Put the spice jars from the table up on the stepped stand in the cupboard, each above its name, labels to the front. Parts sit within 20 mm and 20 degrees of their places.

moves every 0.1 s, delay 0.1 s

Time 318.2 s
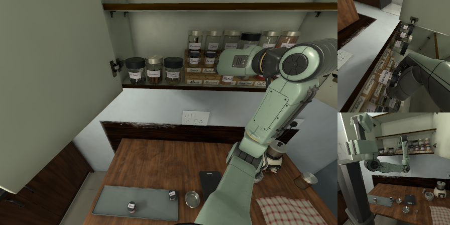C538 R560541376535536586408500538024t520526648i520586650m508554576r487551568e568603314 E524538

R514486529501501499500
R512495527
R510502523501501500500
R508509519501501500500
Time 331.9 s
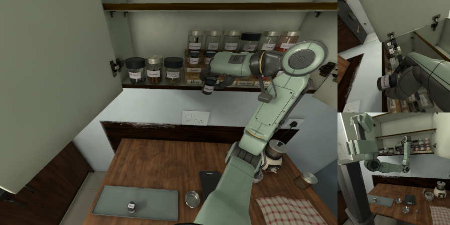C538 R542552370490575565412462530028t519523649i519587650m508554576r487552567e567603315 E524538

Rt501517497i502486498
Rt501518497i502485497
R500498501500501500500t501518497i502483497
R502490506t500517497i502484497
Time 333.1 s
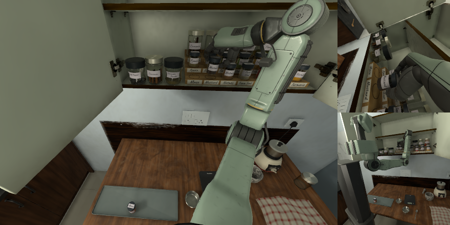C538 R548538389495577564414465536028t519523649i520587650m508554576r487552567e565583323 E524538

R505516515t501521495i502481496
R503517509t502522495i503480496
R501514503t501521496
R500507500
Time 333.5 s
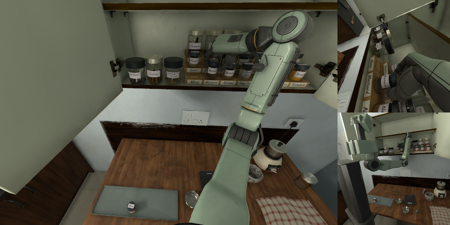C538 R550544395497577563414466537027t519524648i520587650m508554576r487552567e563587324 E524538

R500502499t501520496i503481496
hold
Rt501518496i502482496
Rt501513498i501487498
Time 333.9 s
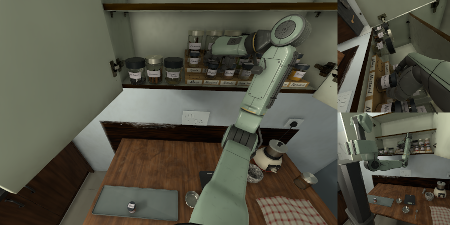C538 R550545395497577564414465537027t519524649i520587650m508554576r487552567e562589324 E524538

Rt500505499i500495499
Rt500499500i501500500
Ri501500500
Rt500499500i501500500
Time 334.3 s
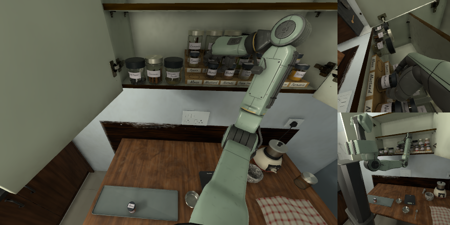C538 R550546395497577564414466537029t519523649i520589650m508554576r487552567e562589324 E524538

Ri500501500
Rt501497500i500503500
Rt501493500i500507500m500499504r500499504
Rt501491500i500510500m500499507r500499506
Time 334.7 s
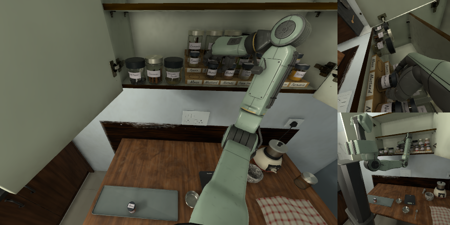C538 R550546395497577564414466538032t519521649i520591650m508554576r487552567e562589323 E524538

Ri499507500m500500507r500499506
Rt500497500i499503500m500500507r500499506
Rm500500506r500499506
Rm500499505r500498505
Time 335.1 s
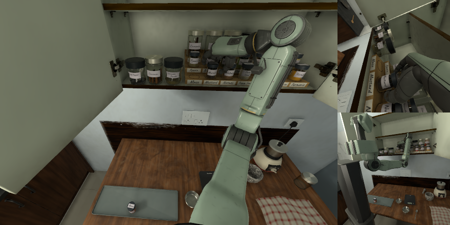C538 R550546395497577564414465537044t520513649i519599650m508553585r487550575e562589323 E524538

Rm500499503
hold
Rm500500501r500500501
hold
R499500499
R497500493
R493501485
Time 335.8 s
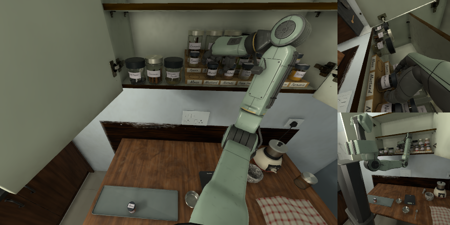C538 R550546394497577564414465537043t519513649i519599650m508552589r487548580e562589323 E524538

R489504477501500500500
R485509471
R482517469501499501500
R480525470502499502500
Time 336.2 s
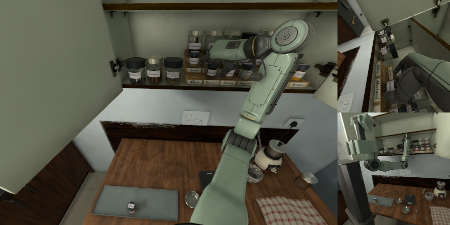C538 R545548385497576565414465537043t519513649i519599650m508552589r487548580e563594322 E524538

R479534473
R477540476500498501500
R476544479500498500500
R477546483
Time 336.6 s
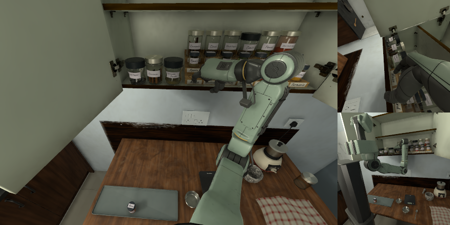C538 R536561373495574567414463535043t519513649i519599650m508552589r487548580e559612316 E524538

R477547485
R477547487499499500500
R476546489
R476546490499499500500
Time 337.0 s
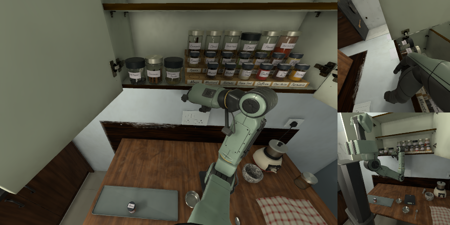C538 R526582366495574567414463535043t519513649i519599650m508552589r487548580e550632308 E524538

R476546490
R476546490499499499500
R475546490
R475546491500499499500
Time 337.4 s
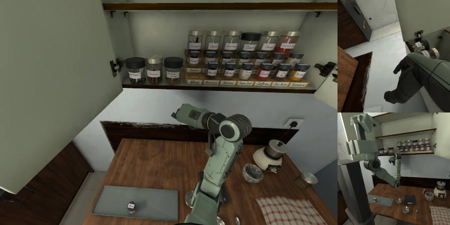C538 R515602362495575566413464534043t519513649i519599650m508552589r487548580e536650296 E524538

R474545492
R473545492499499499500
R472545491
R472544491499500499500
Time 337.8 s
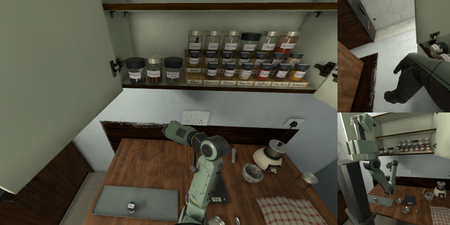C538 R504622358495575566412465533043t519513649i519599650m508552589r487548580e521663277 E524538

R470542491499500498500
R468540491499500497500
R466539490498501497500
R465538489498502497500
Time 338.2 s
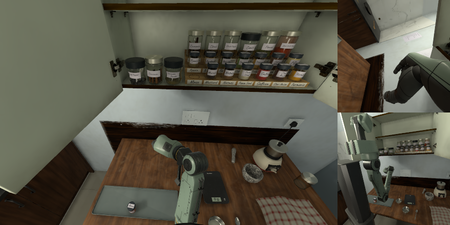C538 R491641354498576565411469534043t519513649i519599650m508552589r487548580e509670256 E524538

R464535488499502496500
R464532488499502495500
R465529488499503495500
R466528488499503496500
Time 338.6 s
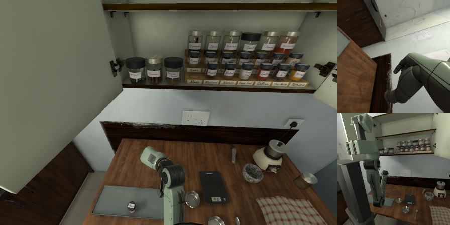C538 R475657349506578563411476538043t519513649i519599650m508552589r487548580e505671239 E524538

R467529488499502496500
R467531486500502497500
R468533483501502497500
R472537480502501498500
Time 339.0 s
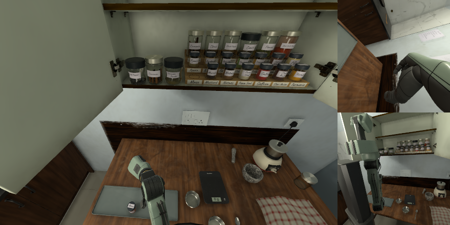C538 R461671343514578561411483542043t519513649i519599650m508552589r487548580e510670229 E524538

R476541477504500500500
R481544474505500502500
R485543474506499503500
R488542476506498503500
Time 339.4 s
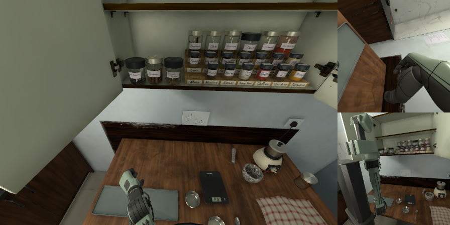C538 R451688333517574565411482543043t519513649i519599650m508552589r487548580e521668220 E524538

R490540478506498503500
R492536481505498503500
R494530484504498503500
R495528486504499502500
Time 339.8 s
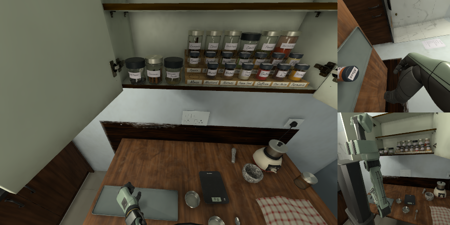C538 R446705324512569572411475539043t519513649i519599650m508552589r487548580e532665217 E524538

R495527486503499502500
R495526487503498502500
R495526487503498502500
R495526488504499502500
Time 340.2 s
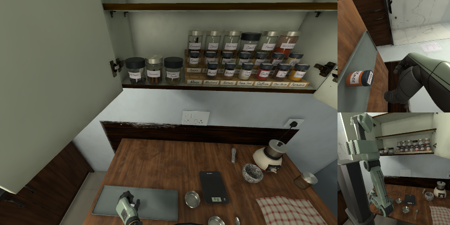C538 R444717318509565576411470535043t519513649i519599650m508552589r487548580e536664219 E524538

R495526489504499502500
R496522490503499502500
R498512494
hold
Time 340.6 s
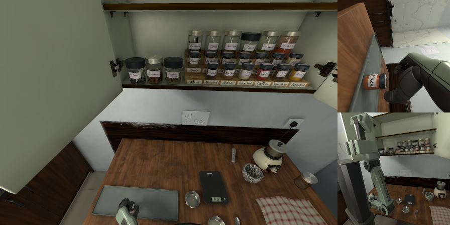C538 R442728313505561579412466532043t519513649i519599650m508552589r487548580e537665224 E524538

hold
hold
hold
R499505500500499500500
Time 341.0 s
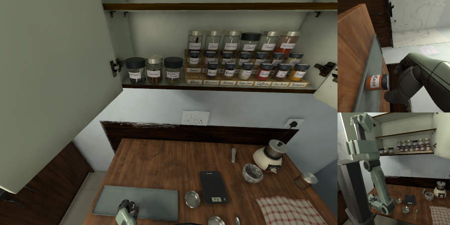C538 R442728313505561579412466532043t519513649i519599650m508552589r487548580e537665225 E524538

R499511500500498500500
R500515500
R501516500
R500515500
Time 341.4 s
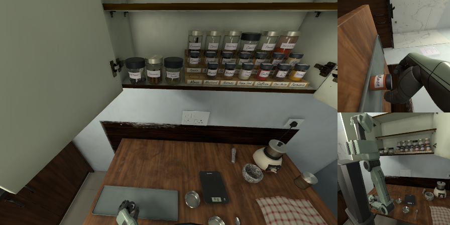C538 R441732313504560580411466530043t519513649i519599650m508552589r487548580e536665225 E524538

R500511500
R500506500
hold
hold
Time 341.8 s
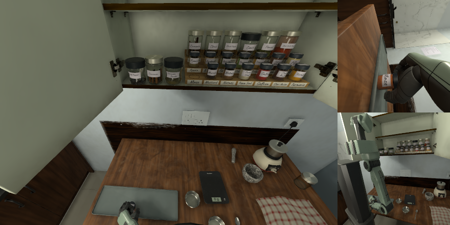C538 R442737313504560580411466530043t519513649i519599650m508552589r487548580e534666226 E524538

hold
Rt500504500i500497500
Rt500507500i500493500
Rt500510500i500490500
Rt500510500i500490500
Rt500509499i501491499m500500499r500500499
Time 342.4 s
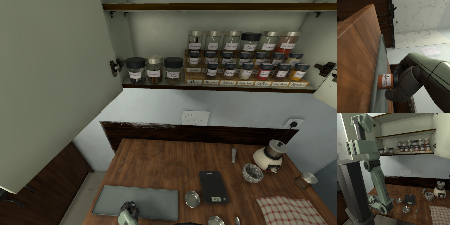C538 R442737313504561579411466530034t519519649i519593650m508552589r487548580e534666226 E524538

Rt502523495i503477495m500500496r500500497
Rt504536489i506464488r500500496
Rt504538488i506462487m500500496
Rt503538488m500500496r500500497
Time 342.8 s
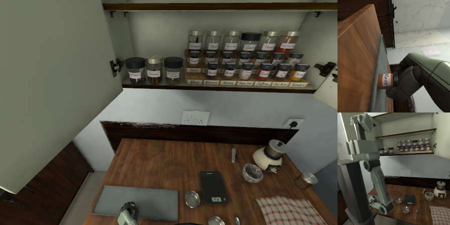C538 R442737313504561579411466530026t520525648i520588650m508552586r487549577e534666226 E524538

Rt503535489i505465489m500500496r500500497
Rt503531492i505470492m500500496r500500497
Rt502525494i504475494m500500496r500501497
Rt501521495i503479495m500500496r500501497
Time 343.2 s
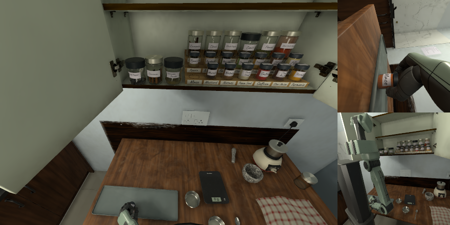C538 R442737313504561579411466530025t520525648i519587649m508553581r487549573e534666226 E524538

R500496500t501515497i502484497m500500497r500501497
R500488500t501513498i502486498m500501497r500501497
R500477502r500501497
R500467506t501517497i502484497m500501499r500501498
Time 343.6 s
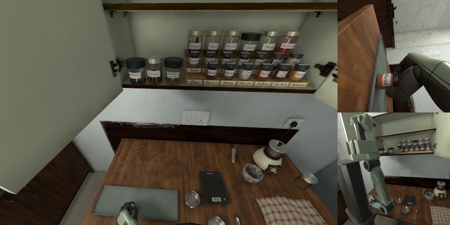C538 R442735313504561579411466530027t520524649i519588650m508553577r487550570e535666225 E524538

R501461511500501500500i502484497r500501499
R501459516500502500500
R501460519i502485497
R502463520500501500500
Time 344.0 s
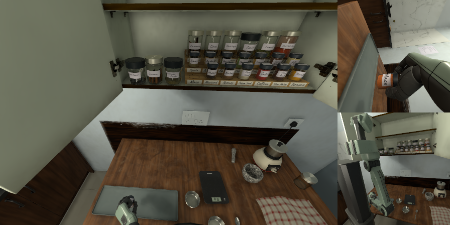C538 R442719317505561579412466532027t520524649i519587650m508554576r487551568e537664221 E524538

R502465520500502500500t500516497i502486497
R503465521
R503467521500501499500
R503468522i502485497
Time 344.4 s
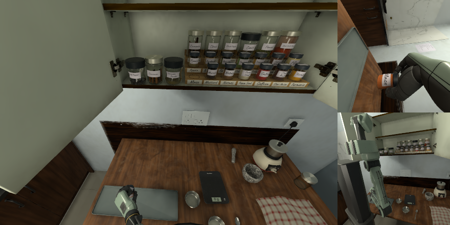C538 R443703326507562579412466534027t520524649i519587650m508554576r487551568e532665217 E524538

R504466523t500518496i502483497
R506464525500501499500t500519496
R507461527
R509459528499500499500t501518496
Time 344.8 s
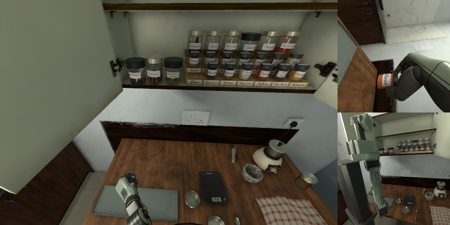C538 R445688336508562578412467535027t520524649i519587650m508554576r487551568e525667218 E524538

R511457529499499499500
R515456527499498500500
R519457524500498500500t500517497
R523457521501497501500
